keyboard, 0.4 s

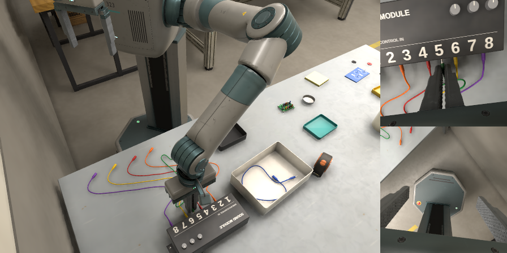R -306 461 751, 0 100 0, -95 0 32, 128. L -5 763 364, 0 100 0, -86 -1 -51, 5. Camera 793, -1 74 67, 100 1 0

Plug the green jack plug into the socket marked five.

L> x5
